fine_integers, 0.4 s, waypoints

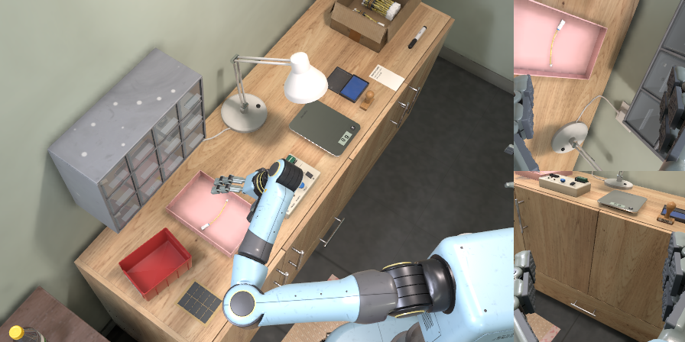R 472 -356 151, 35 93 -7, 93 -34 17, 104. L 397 552 341, 24 51 -83, 34 75 56, 104. Camera -282 667 1720, 47 -12 -87, -17 -98 4
47155,-35569,15137,-14685,-12122,-15396,10400,39719,55249,34100,6131,28187,8643,10400

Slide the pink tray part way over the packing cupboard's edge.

47184,-35552,15115,-14677,-12118,-15401,10396,37855,55085,28641,87,29030,7557,10400
